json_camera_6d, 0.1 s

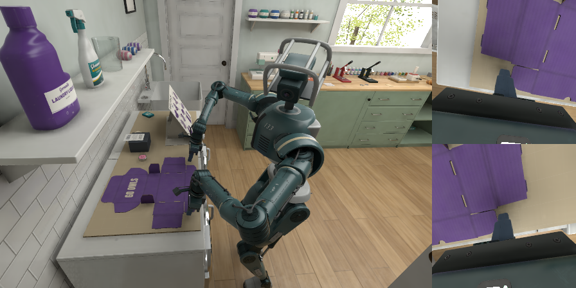R -150 88 1268, -30 81 50, -9 -54 84, 0. L -117 297 960, -30 80 51, -9 -56 82, 0. Base. Camera 1671, 4 -83 -55
{"right": {"position": [-0.150, 0.088, 1.268], "rotation": [-0.951, -0.207, -0.231, -0.085, -0.541, 0.836], "gripper": 0.000}, "left": {"position": [-0.117, 0.297, 0.960], "rotation": [-0.950, -0.202, -0.238, -0.087, -0.560, 0.824], "gripper": 0.000}, "base": [0.000, 0.000, 0.000]}

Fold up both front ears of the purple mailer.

{"right": {"position": [-0.151, 0.099, 1.272], "rotation": [-0.951, -0.210, -0.226, -0.079, -0.541, 0.837], "gripper": 0.000}, "left": {"position": [-0.122, 0.308, 0.967], "rotation": [-0.950, -0.207, -0.234, -0.081, -0.561, 0.824], "gripper": 0.000}, "base": [0.000, 0.000, 0.000]}
